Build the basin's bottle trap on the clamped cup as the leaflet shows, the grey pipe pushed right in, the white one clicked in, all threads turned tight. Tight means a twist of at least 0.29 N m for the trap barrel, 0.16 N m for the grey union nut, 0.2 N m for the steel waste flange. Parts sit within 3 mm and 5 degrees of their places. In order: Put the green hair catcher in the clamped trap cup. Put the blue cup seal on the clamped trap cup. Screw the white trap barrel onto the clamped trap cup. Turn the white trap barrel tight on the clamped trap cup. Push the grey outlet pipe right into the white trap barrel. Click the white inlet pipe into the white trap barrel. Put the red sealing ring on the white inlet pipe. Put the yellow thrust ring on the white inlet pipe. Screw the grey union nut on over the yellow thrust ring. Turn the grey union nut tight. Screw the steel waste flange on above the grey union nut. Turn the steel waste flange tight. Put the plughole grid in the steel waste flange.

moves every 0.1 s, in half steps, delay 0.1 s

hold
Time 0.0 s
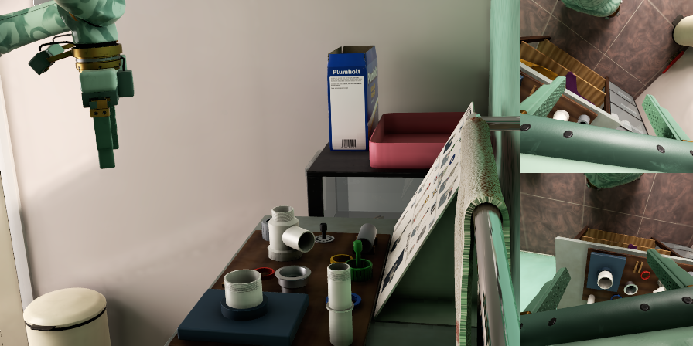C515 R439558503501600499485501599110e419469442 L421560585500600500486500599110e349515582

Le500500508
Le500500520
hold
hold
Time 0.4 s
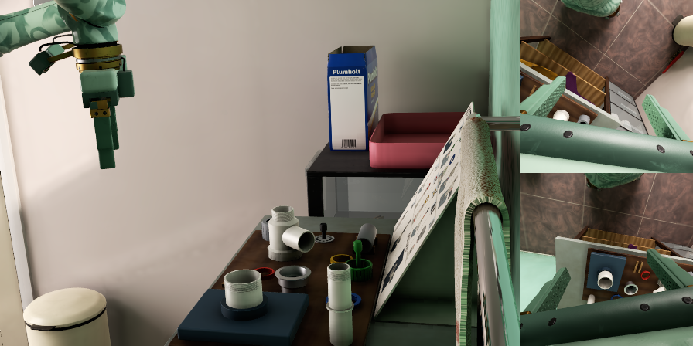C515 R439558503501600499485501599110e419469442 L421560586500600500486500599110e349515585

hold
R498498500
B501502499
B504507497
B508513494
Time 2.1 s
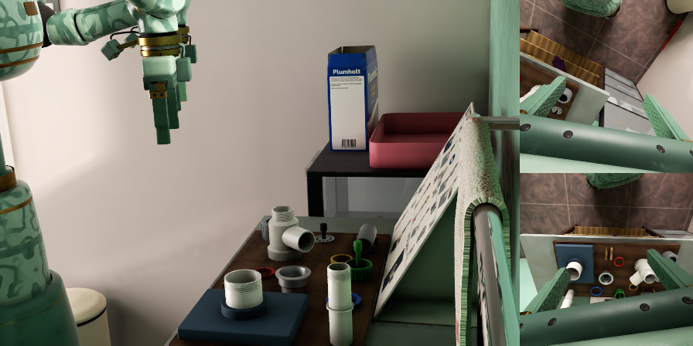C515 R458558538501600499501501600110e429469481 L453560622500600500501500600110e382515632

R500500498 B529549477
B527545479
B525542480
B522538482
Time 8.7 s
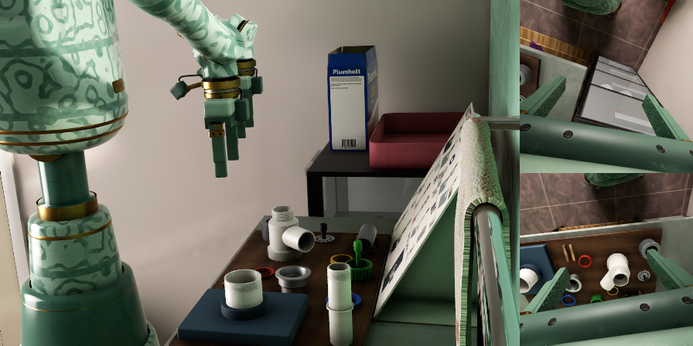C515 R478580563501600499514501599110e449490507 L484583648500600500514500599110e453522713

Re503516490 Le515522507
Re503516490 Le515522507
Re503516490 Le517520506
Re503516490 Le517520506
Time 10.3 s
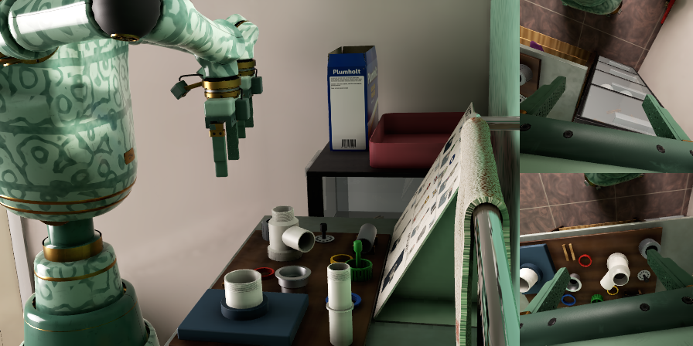C515 R478580563500600499514501599110e450505499 L484583647500600500514500599110e467538718

Re503520494 Le518512502
Re504518496 L500500500e516510503
Re504514496 Le512508501
Re502512498 Le510508501
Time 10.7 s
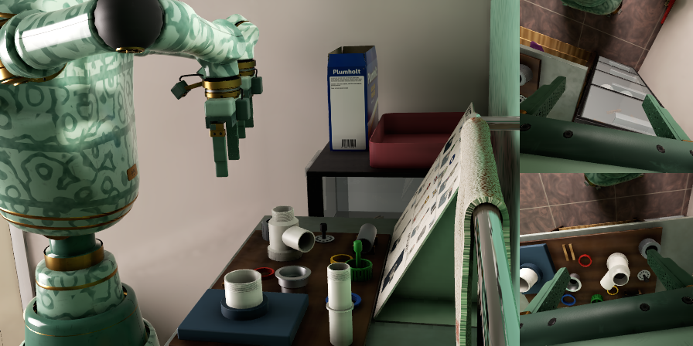C515 R478580563500600499514501599110e451509498 L484583647500600500514500599110e471541718

Re502510498 L498502500e508506501
R500502500e502508498 Le506506501
hold
Re502504500 L500500500e502502500
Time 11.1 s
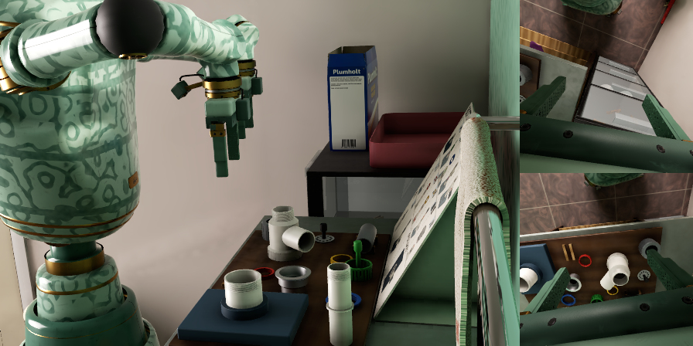C515 R478581563500600499514501599110e451511497 L484583647500600500514500599110e473542718

Le502502500
hold
hold
hold
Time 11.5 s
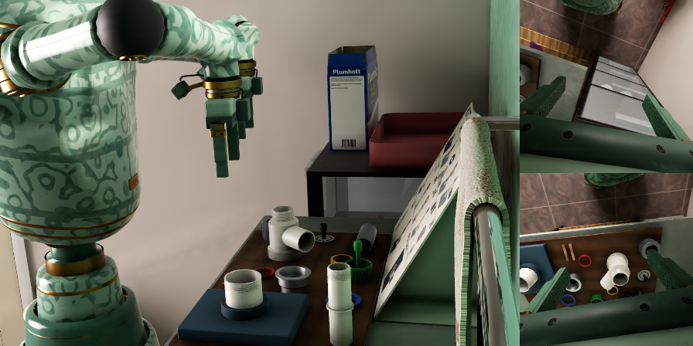C515 R478580563500600499514501599110e451512497 L484583647500600500514500599110e473542718

R498502500
R500512500e504512500 L500510500e505474508
R500528500e508530497 L500528500e511460511
R500542500e512544495 L500542500e515468511
R500544500e512550495 L500544500e515486507
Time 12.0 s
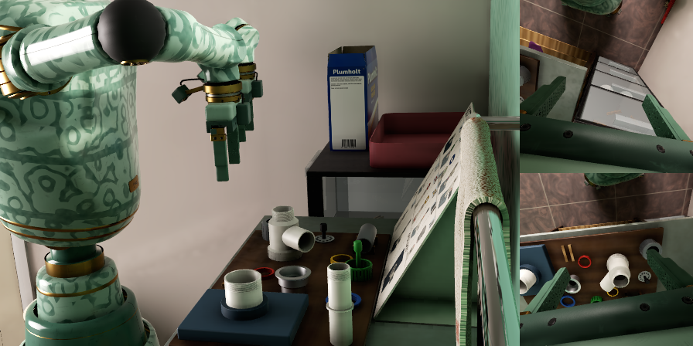C515 R478583563500600499514501599110e452515497 L484586647500600500514500599110e474538719

R500532500e509542493 L500532500e512492503
R498516500e506526495 L498516500e508482499
Le502480502
hold
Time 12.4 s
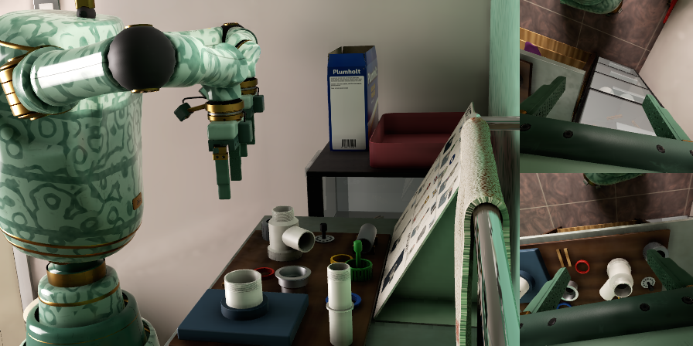C515 R478591563500600499514501599110e454523496 L484593648500600500514500599110e477535720

hold
hold
R500500500
R506496495500506500500
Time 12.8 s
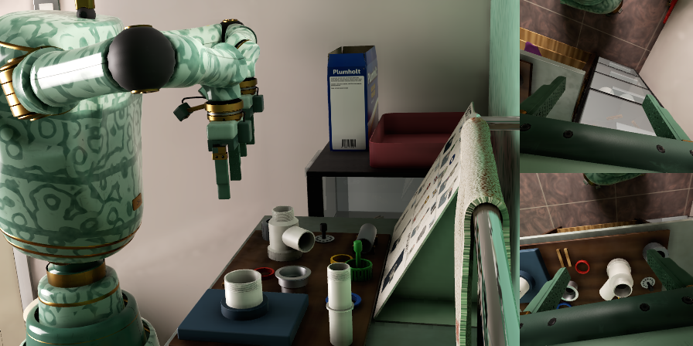C515 R478591563500600499514501599110e454523496 L484593648500600500514500599110e477534720

R519492488500514500500
R542492476500528500500
R563494466500542500500
R576500457498552498500
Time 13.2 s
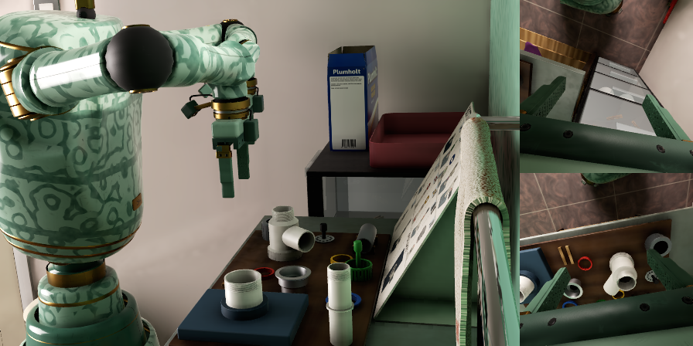C515 R483589560500600499524501597110e454523495 L484593648500600500514500599110e477534720

R584508452498556498460
R588514450500558498460 L498498500
R588518450500560498460
R586520452500558498462
